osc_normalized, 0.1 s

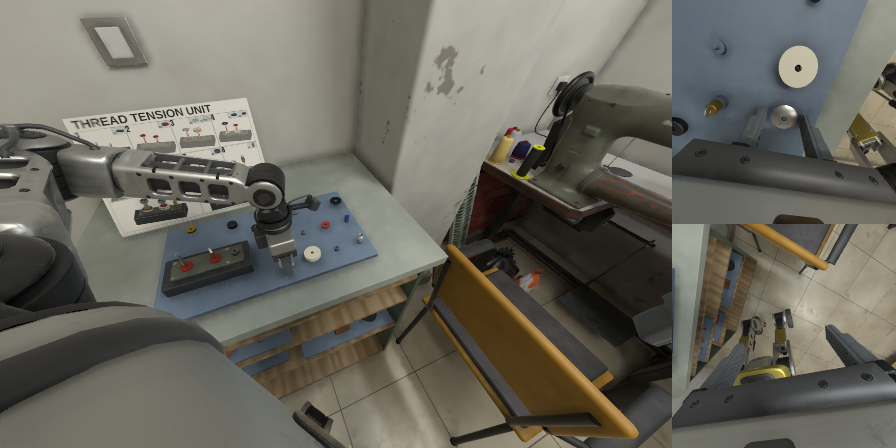R 282 -192 295, 0 0 -100, 0 -100 0, 110. L 321 296 34, 0 0 -100, -62 -78 0, 45. Base. Head 30 45. Camera 111 41 462, 61 35 -71, 50 -87 0

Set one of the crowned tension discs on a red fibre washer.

[0.000, 0.000, 0.000, 0.000, 0.000, 0.000, -1.00, 0.000, 0.000, 0.000, 0.000, 0.000, 0.000, 0.59, 0.000, 0.000, 0.000, 0.000, 0.000]
